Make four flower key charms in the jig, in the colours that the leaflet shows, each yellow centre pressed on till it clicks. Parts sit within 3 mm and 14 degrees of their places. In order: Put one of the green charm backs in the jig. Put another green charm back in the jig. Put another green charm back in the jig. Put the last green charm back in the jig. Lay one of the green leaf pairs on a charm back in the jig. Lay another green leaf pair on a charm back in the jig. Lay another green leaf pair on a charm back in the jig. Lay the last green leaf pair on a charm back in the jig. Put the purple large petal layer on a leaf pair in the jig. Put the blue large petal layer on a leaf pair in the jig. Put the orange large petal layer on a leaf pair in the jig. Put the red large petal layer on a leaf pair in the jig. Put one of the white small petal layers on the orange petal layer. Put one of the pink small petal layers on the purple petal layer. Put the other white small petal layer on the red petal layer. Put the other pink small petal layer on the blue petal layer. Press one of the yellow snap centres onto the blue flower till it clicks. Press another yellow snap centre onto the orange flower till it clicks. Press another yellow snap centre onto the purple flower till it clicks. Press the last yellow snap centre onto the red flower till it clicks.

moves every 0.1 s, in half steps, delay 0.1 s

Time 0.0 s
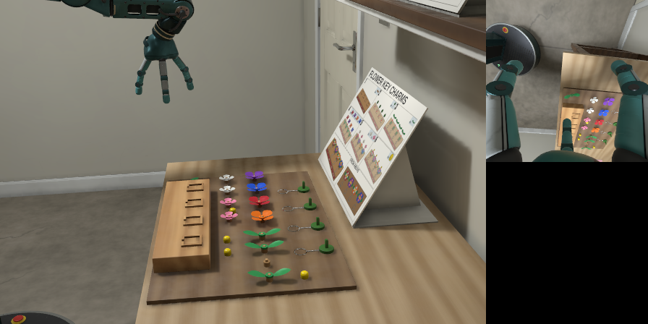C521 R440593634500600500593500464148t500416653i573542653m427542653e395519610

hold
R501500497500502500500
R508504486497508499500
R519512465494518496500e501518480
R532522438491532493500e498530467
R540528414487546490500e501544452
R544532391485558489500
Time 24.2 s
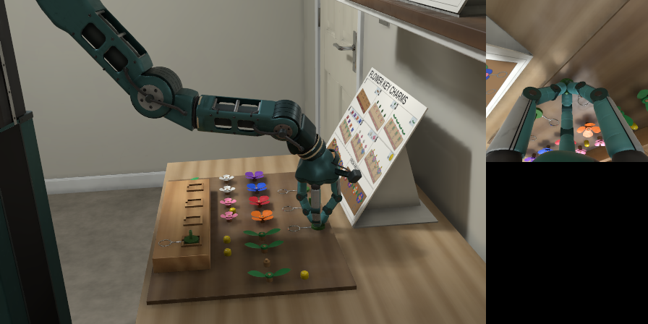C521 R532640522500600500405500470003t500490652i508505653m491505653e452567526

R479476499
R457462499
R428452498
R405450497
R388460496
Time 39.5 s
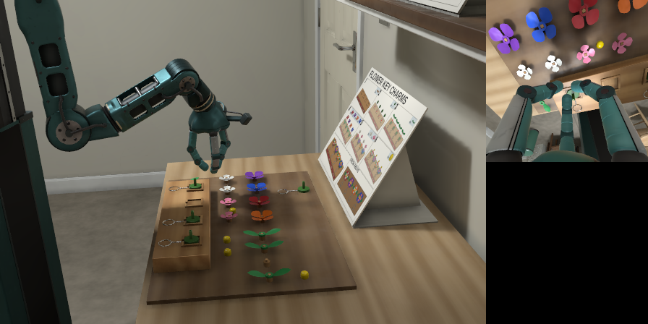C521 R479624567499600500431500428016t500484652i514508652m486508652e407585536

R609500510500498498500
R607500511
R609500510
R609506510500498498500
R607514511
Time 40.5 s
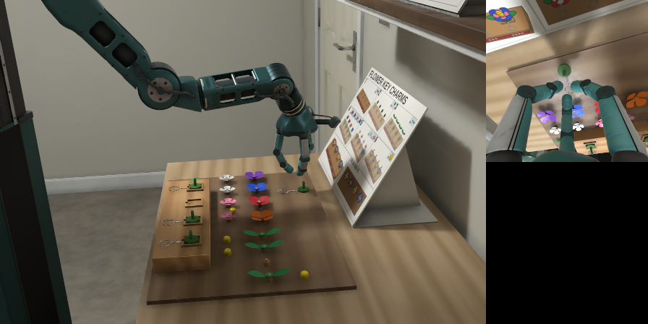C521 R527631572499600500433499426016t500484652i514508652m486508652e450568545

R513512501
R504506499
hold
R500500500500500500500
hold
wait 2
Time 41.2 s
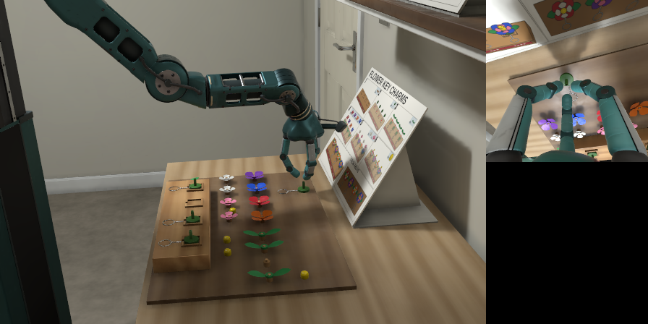C521 R530634572500600500433500426016t500484652i514508652m486508652e455565546

R498508500
R498518500
R500526502500498500500
R500528502
R500524500
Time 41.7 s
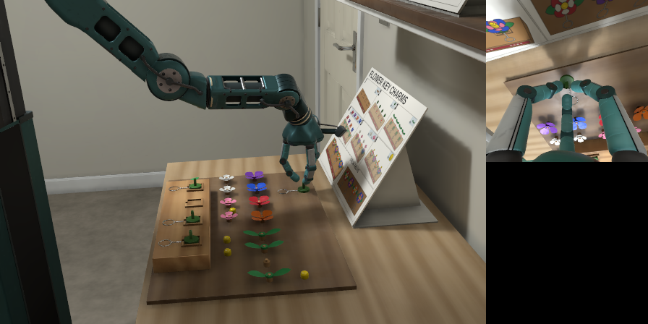C521 R530637572500600500434500425016t500484652i514508652m486508652e455564546

R498518500
R500508500
hold
hold
hold
Rt500505500i496498500m504498500
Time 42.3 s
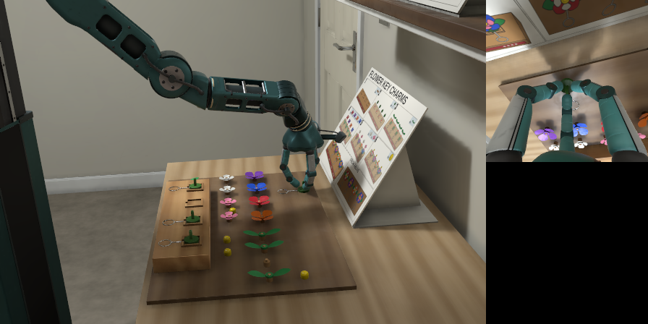C521 R530640572500600500434500425016t500484652i514508652m486508652e457563546

hold
Rt500505500i496498500m504498500
Rt500505500i496497500m504498500
Rt500505500i496498500m504498500
Rt500503500i498499500m504498500
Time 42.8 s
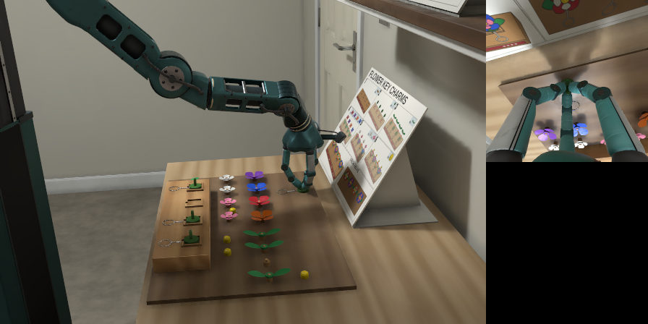C521 R530640572500600500434500425005t500490653i510506653m490506653e457563546

Rt500502499i497498499m502499499
Rt500505497i493496496m506497496
hold
Ri494497496m505497497
R500498500t500504498i495497497m504498498
R500494500
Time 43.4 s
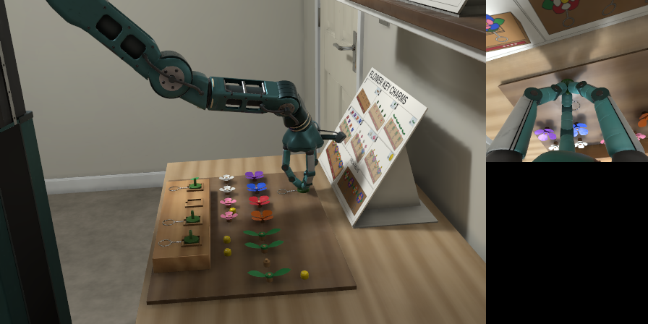C521 R530641572500600500434500425004t500491653i509505653m491505652e457563546

R496484499
R487470495
R466460485
R440454472
R420456463t500506497i494496496m506497497
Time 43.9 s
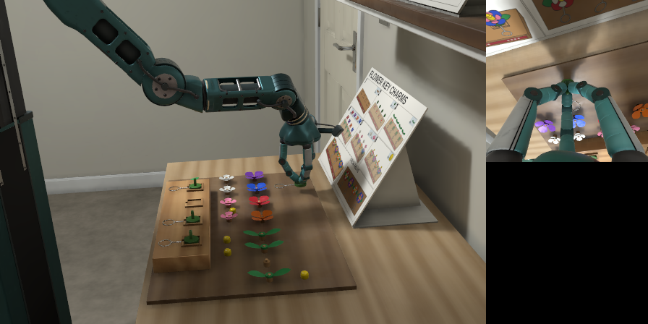C521 R525634571500600500434500425004t500490653i509505653m491505652e447571543

R406462457i493496496
R400474455
R398488455
R398498455
R398502455
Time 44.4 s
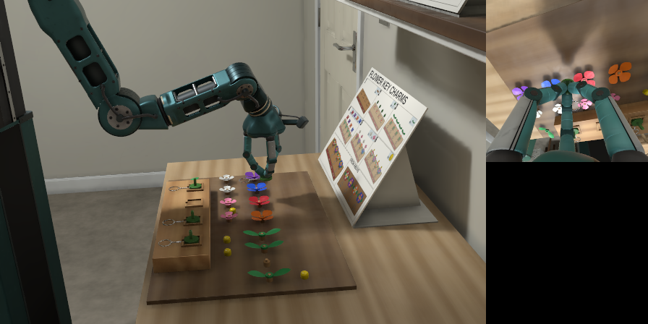C521 R504627561501600500433501425003t500491653i509505652m491505652e427581538

R397502453
R397502453498502502500
R402502456
R409506461
R423510466
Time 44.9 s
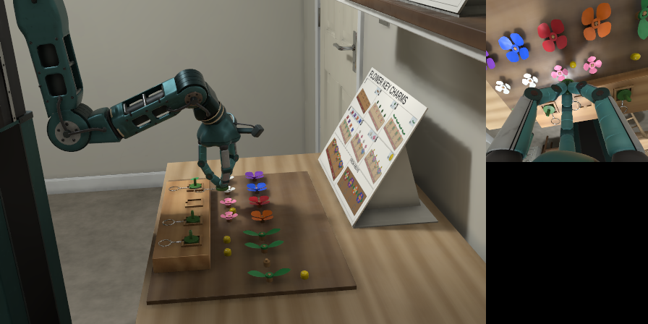C521 R478627549501600500433500426003t500491653i509505652m491505652e402586534

R441514474
R461514482
R479510490
R493506495
hold
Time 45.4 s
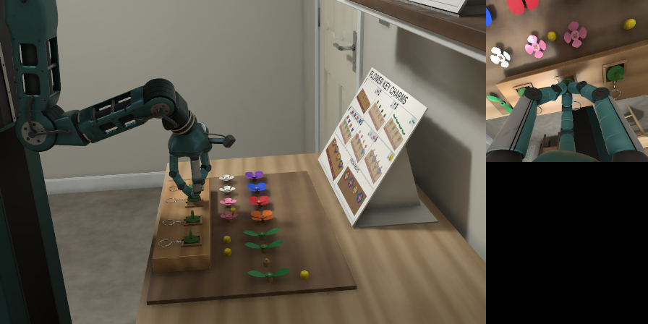C521 R464629543500600500433500426003t500491653i509505652m491505652e388585535

hold
hold
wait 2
R500500502
R501502504
R501504504
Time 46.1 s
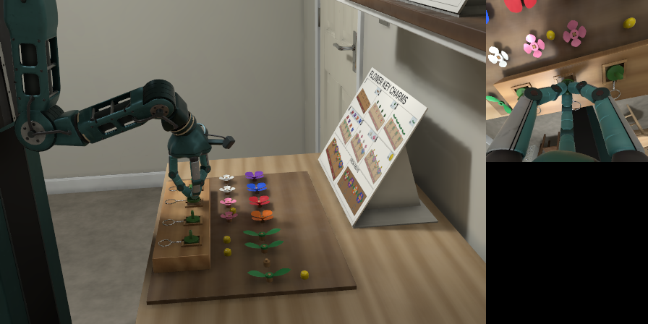C521 R464630543500600500433500426003t500491653i509505652m491505652e388585535

R498506502
R498506500
R500508500
R500508500
R500506500
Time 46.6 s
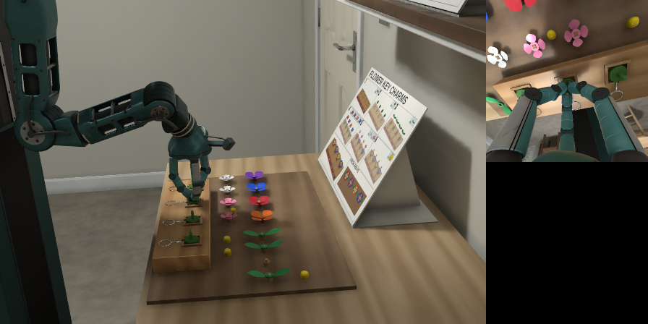C521 R464632543500600500433500426003t500491653i509505652m491505652e387585535

R500504500
hold
Rt500506497i494496497m506496496
hold
Rt500505498i496497498m505497498
Rt500501499i498499499m501499499
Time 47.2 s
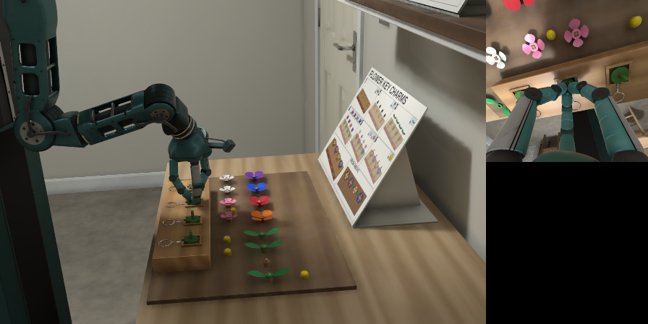C521 R464632543500600500433500426006t500489653i510506653m490506652e387585535

Rt500499500i501500500m499500500
Rt500498500m499501500
Rt500498500i502501500m498501500
Rt500498500i502501500m498501500
Rt500495500i505503500m496503500
Rt500495500i503502500
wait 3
